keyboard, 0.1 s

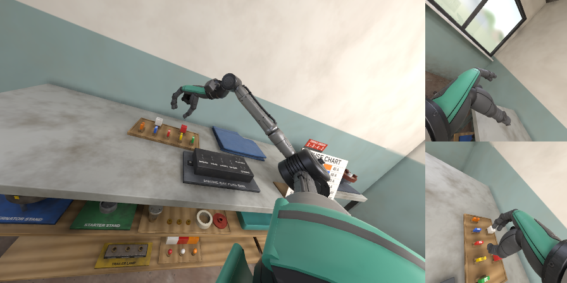R -68 175 547, -22 97 15, -88 -26 39, 40, tips 15 19 124, 24 73 125, 6 76 125, -10 40 66, -21 39 60. L -364 93 46, -30 2 95, 94 20 29, 96, tips 15 12 123, 24 -105 124, 6 -106 125, -10 -40 66, -21 -39 60. Base. Head -59 14. Camera 1094, 16 42 89, 94 -35 0

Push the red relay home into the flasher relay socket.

R> d7 f4 w17 i4 q4 l3 x4 thumb 0 2 0 index 0 -1 0
